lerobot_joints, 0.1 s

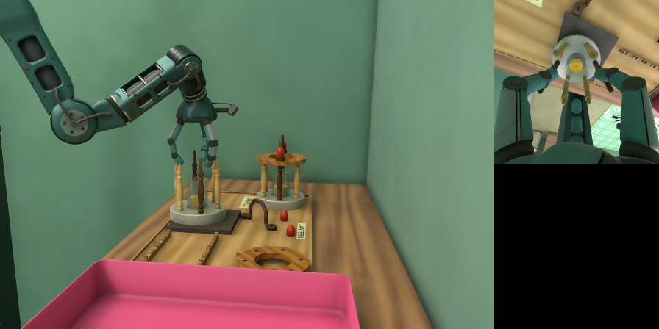R joints -41 17 108 31 -97 138, 353 309 170, 0 0 -100, 7 -100 0, 67, tips 0 -42 152, 36 21 153, -36 21 152. Torso joints 762. Base. Camera 849 -670 387, -34 92 -21, 94 35 1
{"j1.pos": -40.6, "j2.pos": 16.7, "j3.pos": 108.3, "j4.pos": 31.4, "j5.pos": -97.2, "j6.pos": 138.3, "grip.pos": 45, "thumb_x.pos": 0.0, "thumb_y.pos": -41.9, "thumb_z.pos": 152.4, "index_x.pos": 35.7, "index_y.pos": 20.6, "index_z.pos": 152.7, "middle_x.pos": -36.0, "middle_y.pos": 20.8, "middle_z.pos": 152.4, "t1.pos": 762.2, "forward.pos": 0.0, "left.pos": 0.0, "turn_left.pos": 0.0}

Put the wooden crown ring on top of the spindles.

{"j1.pos": -39.2, "j2.pos": 17.6, "j3.pos": 110.0, "j4.pos": 30.9, "j5.pos": -98.9, "j6.pos": 140.8, "grip.pos": 62, "thumb_x.pos": 0.0, "thumb_y.pos": -57.3, "thumb_z.pos": 152.4, "index_x.pos": 49.5, "index_y.pos": 28.8, "index_z.pos": 152.7, "middle_x.pos": -49.3, "middle_y.pos": 28.9, "middle_z.pos": 152.4, "t1.pos": 762.1, "forward.pos": -0.2, "left.pos": 0.0, "turn_left.pos": 0.0}
